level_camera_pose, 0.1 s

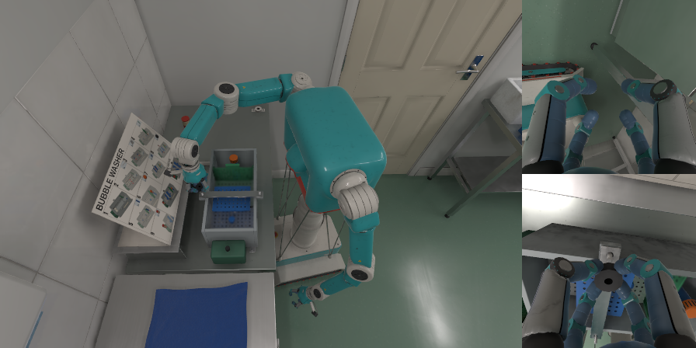R -246 861 571, 2 100 -2, 59 0 81, 22, tips 0 -18 122, 17 0 122, 0 18 123, -18 0 122. L 157 1469 303, -47 88 5, -39 -16 -91, 40, tips 0 27 123, 26 0 123, 0 -26 123, -26 0 123. Base. Camera 1883, -1 81 59, 100 1 0
R439715393502600498559500581022t500500500i500500500m500500500r500500500 L539867326453588505461484409040t500500500i500500500m500500500r500500500 B500500500

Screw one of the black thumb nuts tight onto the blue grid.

R438720393502600499559500581007t500530478i462500467m500459464r540500466 L539867326452588505461484409039t500500499
